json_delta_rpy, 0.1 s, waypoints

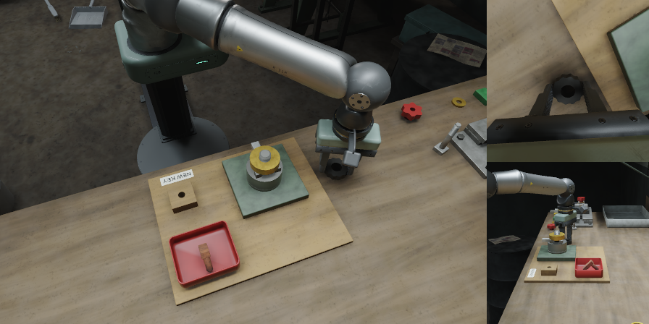R 664 274 21, 0 0 -100, -45 -89 0, 47. Camera 995 -40 622, -56 18 -81, 33 94 -2

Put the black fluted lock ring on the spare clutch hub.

{"arm": {"position": {"x": -3.4, "y": -16.8, "z": 66.2}, "rotation": {"roll": 0.0, "pitch": -0.1, "yaw": 5.7}, "grip": 0.33}}
